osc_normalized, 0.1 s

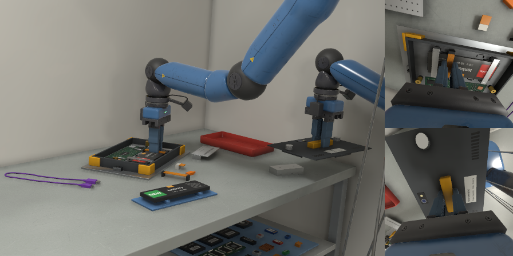R 395 112 954, 0 0 -100, -81 -58 0, 21. L 479 571 896, -1 0 -100, -91 41 0, 13. Base. Camera -1106 594 1317, 97 -8 -22, -7 -100 6

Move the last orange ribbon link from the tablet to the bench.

[0.000, 0.000, 0.000, 0.000, 0.000, 0.000, 1.00, -0.006, -0.001, 0.031, 0.000, 0.000, 0.000, 1.00, 0.000, 0.000, 0.000]
